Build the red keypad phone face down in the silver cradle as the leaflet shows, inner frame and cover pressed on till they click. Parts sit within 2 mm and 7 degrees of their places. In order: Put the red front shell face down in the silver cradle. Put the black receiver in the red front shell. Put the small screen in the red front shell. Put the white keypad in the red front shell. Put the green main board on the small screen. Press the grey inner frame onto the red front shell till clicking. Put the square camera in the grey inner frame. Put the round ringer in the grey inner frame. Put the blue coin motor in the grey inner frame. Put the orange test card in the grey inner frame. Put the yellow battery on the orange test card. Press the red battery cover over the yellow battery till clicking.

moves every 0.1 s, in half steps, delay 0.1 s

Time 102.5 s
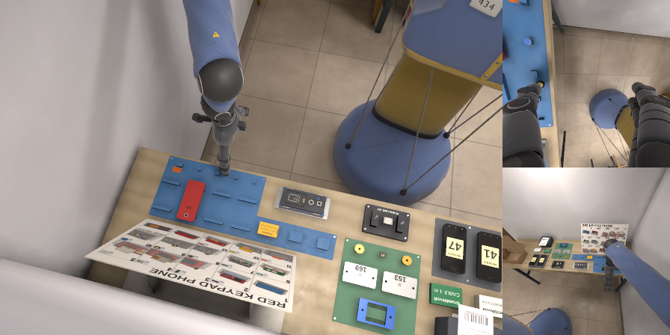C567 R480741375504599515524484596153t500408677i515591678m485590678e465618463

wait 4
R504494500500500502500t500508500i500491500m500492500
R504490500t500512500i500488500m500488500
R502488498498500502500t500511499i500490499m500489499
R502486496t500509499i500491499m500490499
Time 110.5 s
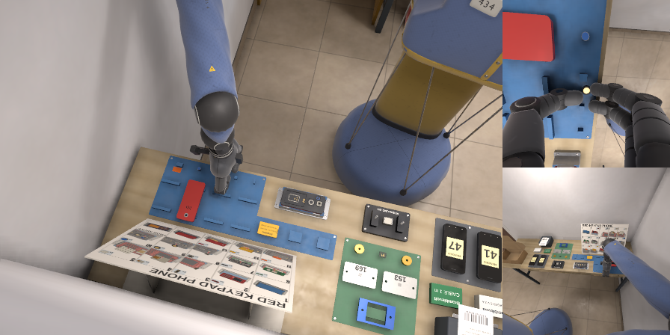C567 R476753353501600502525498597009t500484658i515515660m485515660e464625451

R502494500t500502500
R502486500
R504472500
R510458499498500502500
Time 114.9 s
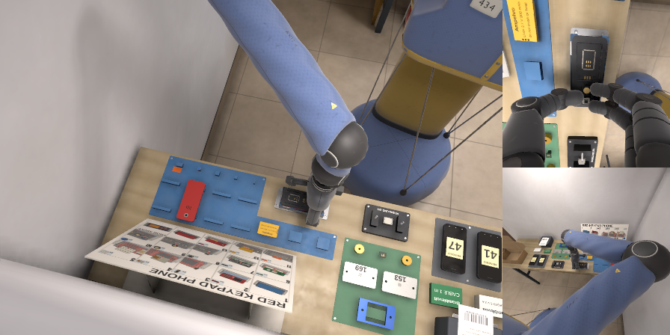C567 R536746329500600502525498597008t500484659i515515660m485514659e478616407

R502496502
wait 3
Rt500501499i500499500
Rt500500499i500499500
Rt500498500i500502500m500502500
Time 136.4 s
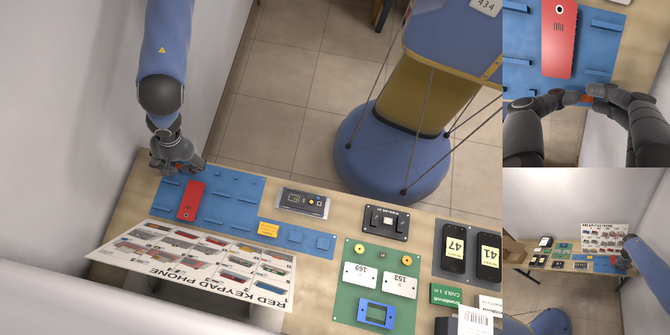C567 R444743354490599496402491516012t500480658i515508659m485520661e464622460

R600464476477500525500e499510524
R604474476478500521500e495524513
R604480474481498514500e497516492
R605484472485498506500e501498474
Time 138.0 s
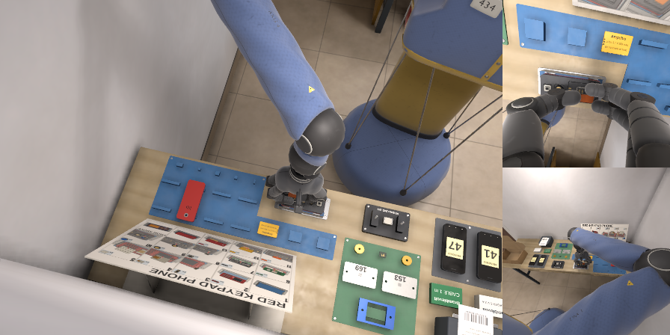C567 R522742331496600501401496516011t500480658i515507659m485520660e475614416

hold
hold
hold
hold
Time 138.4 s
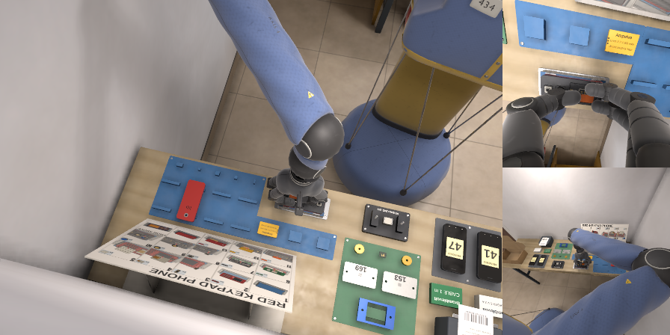C567 R522742331497600501401497516011t500480658i515507659m485520660e475614416

R502498500
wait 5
R502500500
R502504500
R504506500
R504506500
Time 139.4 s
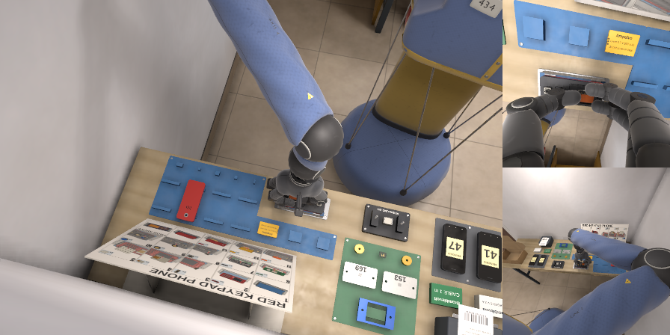C567 R522743331497600501401497516011t500480658i515507659m485520660e475615416

R502504500
R502502502
R502500502
hold
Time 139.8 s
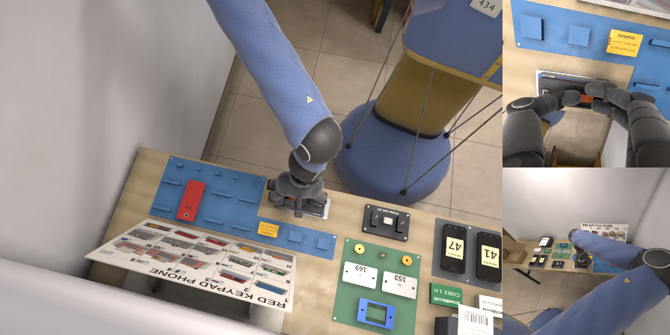C567 R522745330497600501401497516011t500480658i515507659m485520660e475616415

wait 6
Rt500502499m500497499
Rt500501500m500499500
Rt500498500i500502500m500502500
Rt500497500i500503500m500503500
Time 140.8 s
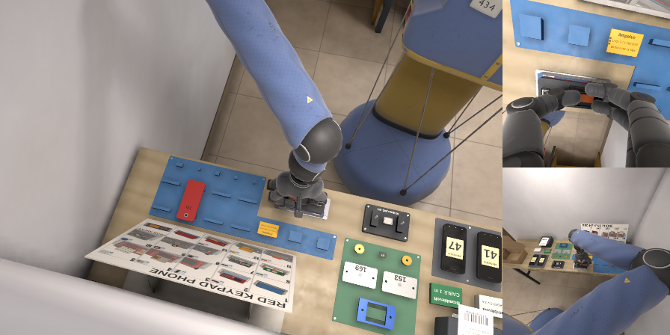C567 R522745331497600501401497516011t500480658i515507659m485520660e475616415

Rt500495500i500506500m500505500
Ri500514501
Rm500501500
hold
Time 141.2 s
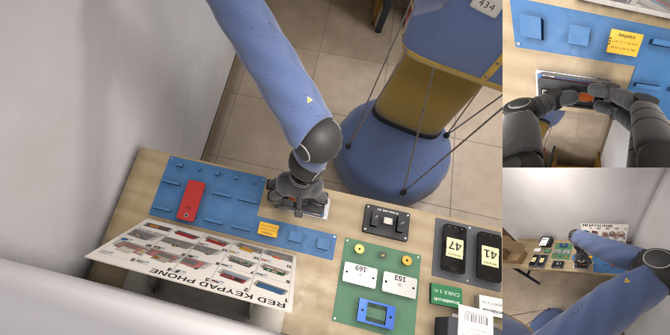C567 R522745331497600501401497516022t500476658i515516659m485524661e475616415

hold
hold
Ri500501500
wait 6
R502486500498502500500t500492500i500509500m500508499
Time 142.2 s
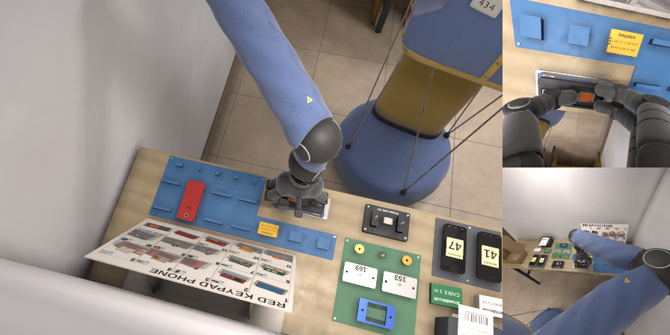C567 R522745331497600501401497516026t500475658i515523660m485524660e475616415

R500474500498506500500t500488502i500513502m500512501
R498474498498522500500
R497480494496538502500i500506501
R495484491492550503500e497502508
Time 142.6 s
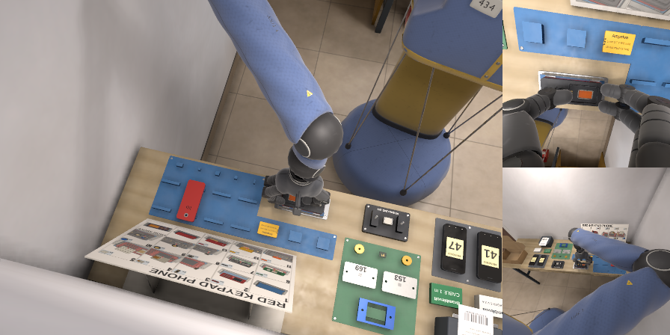C567 R521741330497600500403497523046t500465660i515533661m485533661e474615417

R493486489492556503500e495504509
R493490489492560501500e493510509
R493492489490562501500e493514509
R491492489490562501500e493512511
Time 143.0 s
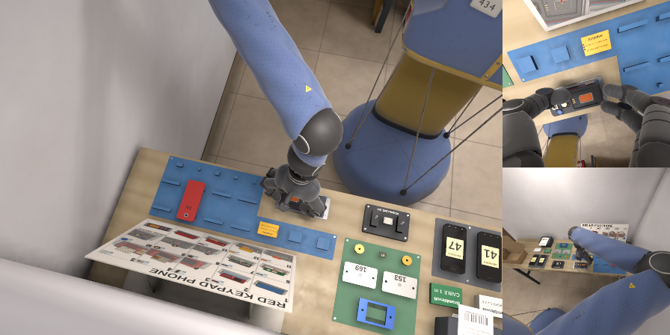C567 R519739328495600496420498560050t500463660i515535661m485535661e474615419

R491492489492560499500e495514507
R491494489492560497500e495514507
R491496489492560497500e495514507
R491496489492562497500e494516505
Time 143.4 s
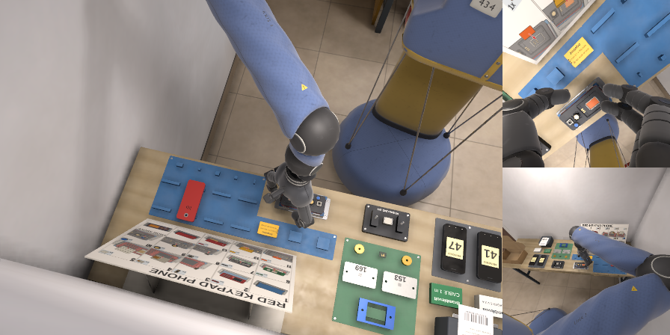C567 R517738325493599492455504589050t500463660i515535661m485535661e473617420

R493496489492562497500e494514505
R493498489493560495500e496514502
R493498489493560495500e498516498
R491496489495562494500e496516500
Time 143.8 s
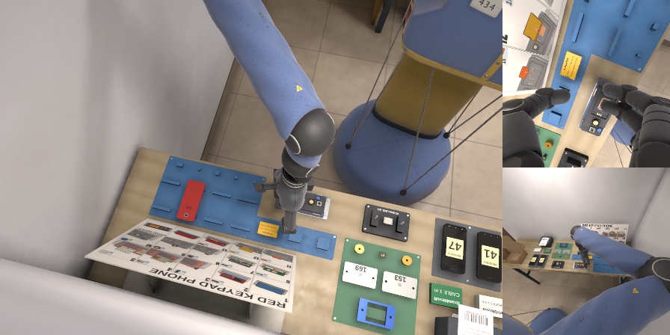C567 R514738322492599490500510599050t500463660i515535661m485535661e472619421

R491498489495562493500e498516498
R493502489495560493500e498514498
R492500487497560494500
R490500487499562492500e505500487
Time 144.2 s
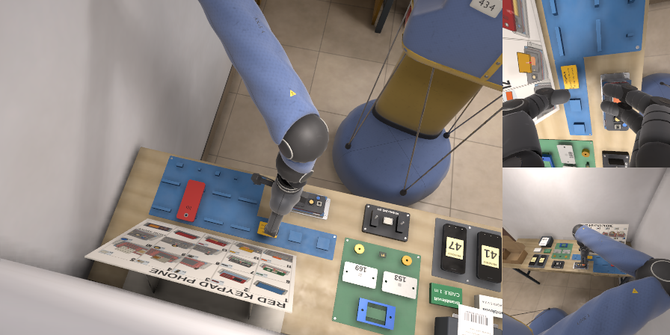C567 R512738320493599490545513588050t500463660i515535661m485535661e471622420

R490500487499562492500e507486489
R491500489499560494500e505494489
R491502489499560494500e501512490
R491506489501562494500e500522486
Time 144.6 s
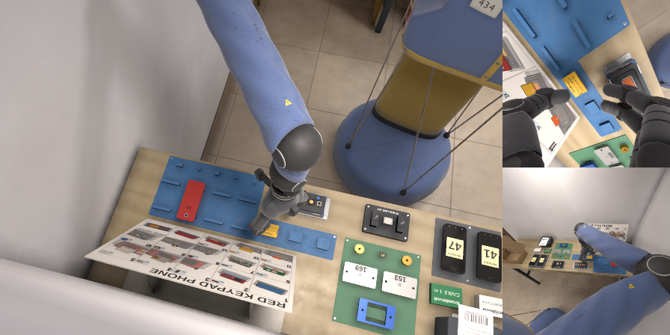C567 R509739317494600492581509558050t500463660i515535661m485535661e473620417

R490508487503562492500e502520484
R490508487503560494500e502514486
R491510489504560496500e510494479
R493514491504556496500e511492477
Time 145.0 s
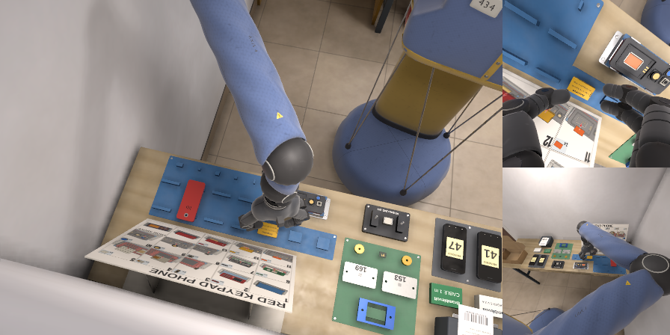C567 R507741314497600496599504516050t500463660i515535661m485535661e473623414

R495514489504550496500
R495518493504536498500
R498520496502522500500
R500512500500510500500
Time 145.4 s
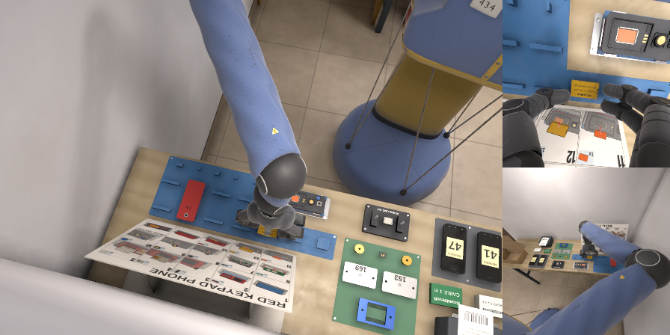C567 R505745312499600500598501479050t500463660i515535661m485535661e475623410

hold
hold
hold
hold
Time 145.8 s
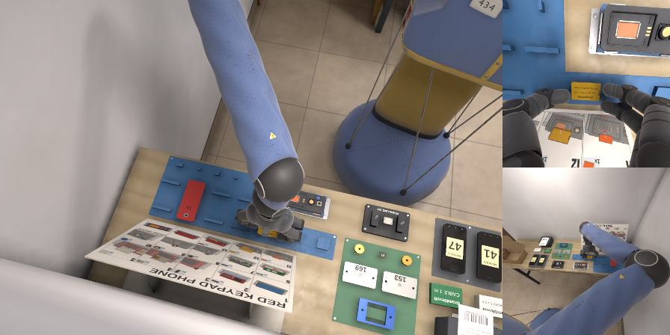C567 R505747312499600500597501475050t500463660i515535661m485535661e475625409

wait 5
R502500500
R500506500500500502500
R500508500
R502508500
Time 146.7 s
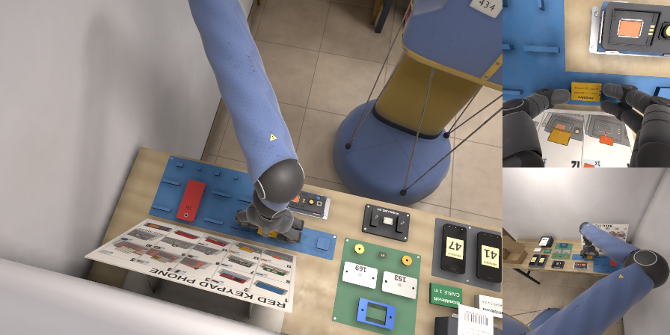C567 R504748312498600500597501475050t500463660i515535661m485535661e475625409

R502506502
R502504502
hold
hold
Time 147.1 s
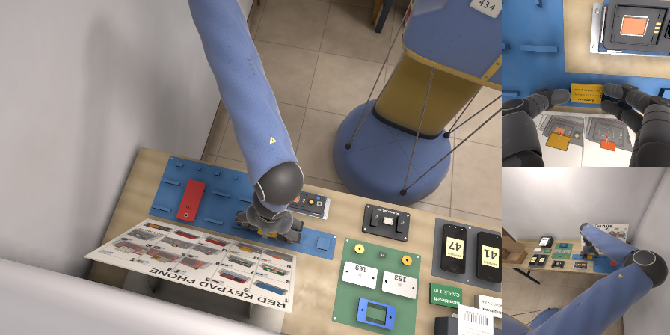C567 R504750312498600500597502475050t500463660i515535661m485535661e475626409

R502498502
hold
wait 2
Rt500505499i500495499m500495499
hold
